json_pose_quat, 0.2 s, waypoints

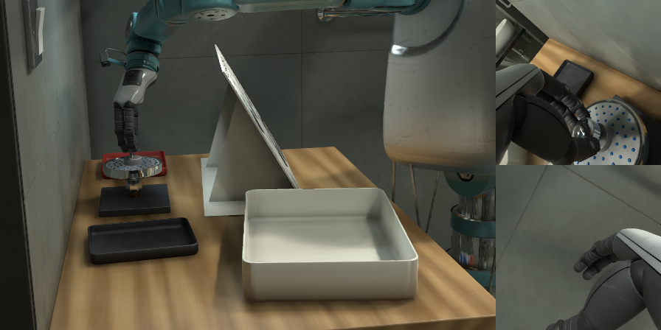R 401 -229 50, 54 1 -84, 78 -38 50, 70, tips 15 4 125, 21 89 125, 4 90 125. L 414 543 121, 0 0 -100, 69 -72 0, 21, tips 15 -28 124, 21 -65 125, 4 -64 125. Base. Camera -837 1308 465, 74 -62 -26, -65 -76 -2
{"right": {"position": [0.401, -0.229, 0.050], "rotation": [0.152, 0.796, 0.535, 0.239], "gripper": 0.070, "thumb": [0.015, 0.004, 0.125], "index": [0.021, 0.089, 0.125], "middle": [0.004, 0.090, 0.125]}, "left": {"position": [0.414, 0.543, 0.121], "rotation": [0.000, 0.927, 0.374, -0.001], "gripper": 0.021, "thumb": [0.015, -0.028, 0.124], "index": [0.021, -0.065, 0.125], "middle": [0.004, -0.064, 0.125]}, "base": [0.000, 0.000, 0.000]}

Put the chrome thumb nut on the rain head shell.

{"right": {"rotation": [0.153, 0.795, 0.534, 0.242], "thumb": [0.015, 0.004, 0.124]}, "left": {"position": [0.414, 0.542, 0.115], "rotation": [0.001, 0.927, 0.374, -0.002], "gripper": 0.007, "thumb": [0.017, -0.040, 0.121], "index": [0.021, -0.056, 0.123], "middle": [0.004, -0.060, 0.124]}, "base": [0.001, 0.000, 0.000]}
